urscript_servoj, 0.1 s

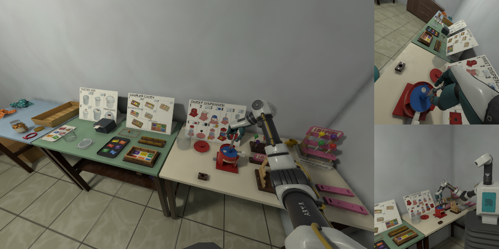R joints 43 42 78 71 -102 -44, 521 -421 203, -7 6 -100, 65 76 0, 13, tips 15 27 124, 15 67 126, 7 43 73, -10 40 66, -21 39 59. Torso joints 364. Base. Camera 92 -29 681, 78 -22 -59, -27 -96 0
servoj([0.7431, 0.7350, 1.3638, 1.2354, -1.7764, -0.7686])
rq_move(222)
set_thumb([0.015, 0.027, 0.124])
set_index([0.015, 0.067, 0.126])
set_middle([0.007, 0.043, 0.073])
set_ring([-0.010, 0.040, 0.066])
set_little([-0.021, 0.039, 0.059])
set_torso([0.364])
set_base([0.000, 0.000, 0.0000])

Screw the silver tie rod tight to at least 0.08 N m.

servoj([0.7412, 0.7374, 1.3655, 1.2351, -1.7743, -0.7668])
rq_move(221)
set_index([0.015, 0.066, 0.126])
set_middle([0.006, 0.043, 0.074])
set_ring([-0.010, 0.041, 0.066])
